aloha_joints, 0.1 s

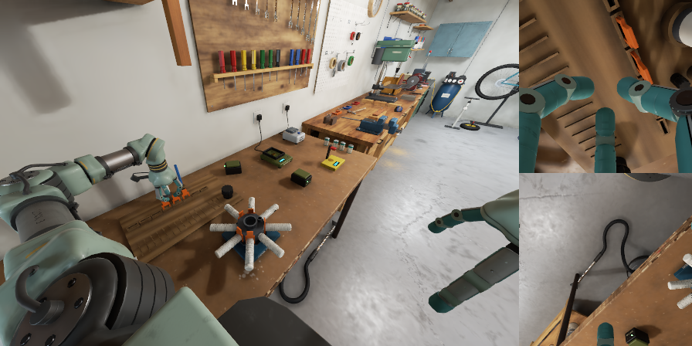R joints 110 32 -73 117 -110 133 133, 365 -115 374, 0 0 -100, 0 100 0, 142, tips 0 -82 147, 71 41 147, -71 41 147. L joints 109 100 -113 89 -130 100 46, 284 689 121, 2 11 -99, 6 99 11, 24, tips 0 20 146, 17 -10 146, -17 -10 146. Torso joints 450. Base. Head 38 36. Camera 93 57 632, 64 49 -59, 61 -79 0
[1.900, 1.744, -1.977, 1.547, -2.266, 1.744, 0.803, 0.17, 0.000, 0.020, 0.146, 0.017, -0.010, 0.146, -0.017, -0.010, 0.146, 1.919, 0.550, -1.278, 2.042, -1.928, 2.319, 2.323, 1.00, 0.000, -0.082, 0.147, 0.071, 0.041, 0.147, -0.071, 0.041, 0.147, 0.450, 0.000, 0.000, 0.000, 0.661, 0.630]

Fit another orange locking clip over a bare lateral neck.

[1.872, 1.737, -2.011, 1.389, -2.195, 1.634, 0.653, 0.17, 0.000, 0.020, 0.146, 0.017, -0.010, 0.147, -0.017, -0.010, 0.146, 1.919, 0.551, -1.278, 2.042, -1.928, 2.319, 2.322, 1.00, 0.000, -0.082, 0.147, 0.071, 0.041, 0.147, -0.071, 0.041, 0.147, 0.450, 0.000, 0.000, 0.000, 0.660, 0.630]
